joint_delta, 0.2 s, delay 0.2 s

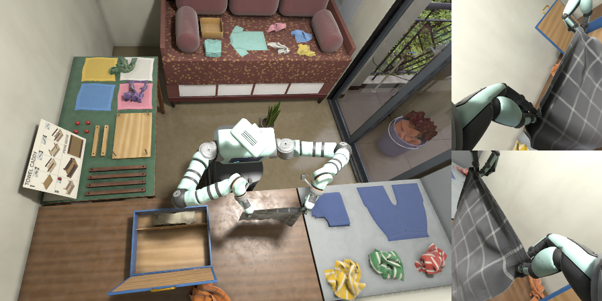R joints 100 54 -41 125 110 -115 106, 458 -43 339, 14 12 -98, 91 37 17, 0, tips 12 35 105, 22 39 105, 2 38 106. L joints 113 100 -63 124 122 -76 53, 468 230 367, 16 -7 -98, -89 43 -17, 0, tips 12 -33 105, 20 -42 105, 4 -44 106. Torso joints 162. Base. Camera 720 -302 1580, -44 13 -89, 10 99 9

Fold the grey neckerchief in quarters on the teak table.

R529488492470517484465500t502517493i495491496m502494497 L484527494536465518542500t503481492i497509496m500506497 B500500500
